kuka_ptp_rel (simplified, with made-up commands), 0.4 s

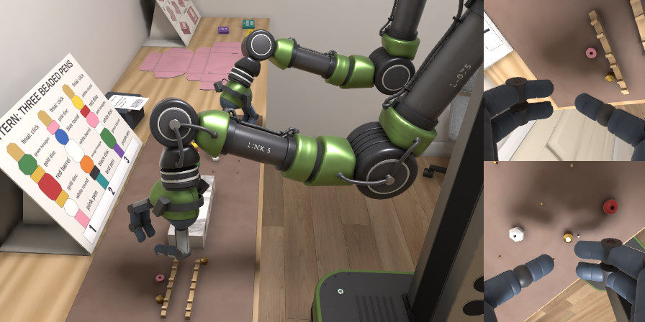R joints -6 -1 109 27 -76 140, 498 -124 65, 2 3 -100, -68 -73 -3, 19, tips 0 -18 129, 12 17 131, -12 18 131. L joints 6 18 93 -25 -112 -46, 616 316 106, 46 1 -89, -72 59 -37, 19, tips 0 18 130, 12 -18 131, -12 -17 130. Torso joints 650. Base. Camera 423 858 666, 5 -82 -57, -100 -6 0

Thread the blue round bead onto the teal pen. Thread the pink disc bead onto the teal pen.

R: PTP_REL {A1 0.11, A2 -0.11, A3 -0.11, A4 0.10, A5 0.18, A6 -0.22}
R: GRIP(18.5)
L: PTP_REL {A1 -3.54, A2 7.60, A3 -18.16, A4 -13.26, A5 4.97, A6 -25.72}
L: GRIP(19.2)
